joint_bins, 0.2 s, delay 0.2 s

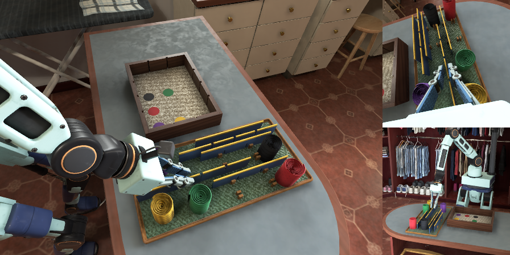R joints 39 39 11 121 116 19 25, 549 -178 69, 60 9 -79, 16 -99 0, 14. Torso joints 373. Base. Camera 507 -398 567, 14 58 -80, 98 -19 3

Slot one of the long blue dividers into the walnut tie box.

128 128 128 128 128 128 128 26 128 128 128 128
